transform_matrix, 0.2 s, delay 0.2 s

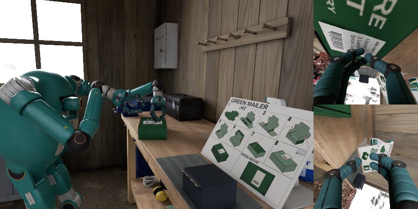R 519 -53 202, 91 -3 -40, 41 10 91, 16, tips 0 -17 145, 12 16 146, -12 16 146. L 598 150 96, 4 -53 -85, 96 26 -12, 0, tips 0 6 144, 12 -11 147, -12 -3 146. Base. Camera 648 -1035 375, -5 99 -16, 100 5 1
right matrix: -0.009 0.406 0.914 0.519 0.995 0.096 -0.033 -0.053 -0.101 0.909 -0.405 0.202; gripper: 0.016; thumb: 0.000 -0.017 0.145; index: 0.012 0.016 0.146; middle: -0.012 0.016 0.146
left matrix: -0.286 0.957 0.042 0.598 0.806 0.265 -0.530 0.150 -0.518 -0.118 -0.847 0.096; gripper: 0.000; thumb: 0.000 0.006 0.144; index: 0.012 -0.011 0.147; middle: -0.012 -0.003 0.146
base: 0.000 0.000 0.000

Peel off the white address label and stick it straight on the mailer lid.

right matrix: 0.176 0.345 0.922 0.486 0.927 -0.372 -0.038 0.002 0.330 0.862 -0.385 0.149; gripper: 0.052; thumb: 0.000 -0.035 0.145; index: 0.012 0.034 0.146; middle: -0.012 0.034 0.146
left matrix: -0.288 0.956 0.047 0.594 0.809 0.269 -0.522 0.150 -0.512 -0.112 -0.852 0.104; thumb: 0.000 0.006 0.143; index: 0.012 -0.003 0.145; middle: -0.012 -0.003 0.145
